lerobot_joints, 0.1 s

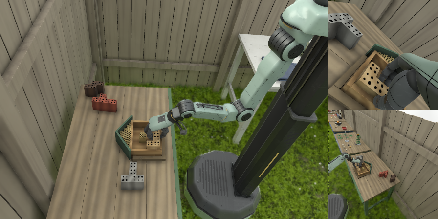R joints -21 4 107 -14 -76 11, 573 151 89, 2 -12 -99, 99 12 0, 33, tips 20 28 149, 31 81 150, 8 81 150, -14 52 68. Torso joints 722. Base. Camera 583 955 1174, -3 -68 -73, -99 -7 10
{"j1.pos": -21.3, "j2.pos": 3.8, "j3.pos": 107.1, "j4.pos": -14.4, "j5.pos": -76.1, "j6.pos": 11.0, "grip.pos": 29, "thumb_x.pos": 19.7, "thumb_y.pos": 28.4, "thumb_z.pos": 148.8, "index_x.pos": 30.7, "index_y.pos": 80.6, "index_z.pos": 150.1, "middle_x.pos": 7.9, "middle_y.pos": 80.7, "middle_z.pos": 150.0, "ring_x.pos": -14.2, "ring_y.pos": 52.2, "ring_z.pos": 67.7, "t1.pos": 722.3, "forward.pos": 0.0, "left.pos": 0.0, "turn_left.pos": 0.0}

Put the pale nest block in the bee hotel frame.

{"j1.pos": -21.3, "j2.pos": 4.8, "j3.pos": 110.0, "j4.pos": -13.6, "j5.pos": -79.7, "j6.pos": 9.1, "grip.pos": 32, "thumb_x.pos": 19.7, "thumb_y.pos": 26.4, "thumb_z.pos": 148.8, "index_x.pos": 30.7, "index_y.pos": 83.7, "index_z.pos": 150.1, "middle_x.pos": 7.9, "middle_y.pos": 83.7, "middle_z.pos": 150.0, "ring_x.pos": -14.3, "ring_y.pos": 52.3, "ring_z.pos": 67.7, "t1.pos": 722.4, "forward.pos": 0.0, "left.pos": 0.0, "turn_left.pos": 0.0}
